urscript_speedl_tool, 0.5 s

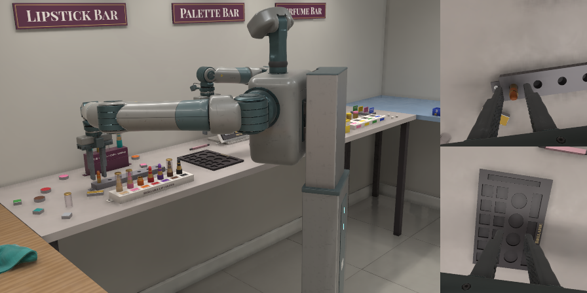R -68 484 2069, 0 100 0, 75 0 66, 36. L -500 569 1730, 0 100 0, 75 0 67, 36. Base. Camera 622, -1 26 97, 100 3 0

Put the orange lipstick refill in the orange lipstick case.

speedl(in_tool([0.000, 0.000, 0.000, 0.00, 0.00, 0.00]), a=5) # right
rq_move(183) # right
speedl(in_tool([-0.001, -0.001, -0.026, 0.00, 0.00, 0.00]), a=5) # left
rq_move(254) # left
set_base([0.000, 0.000, 0.000])
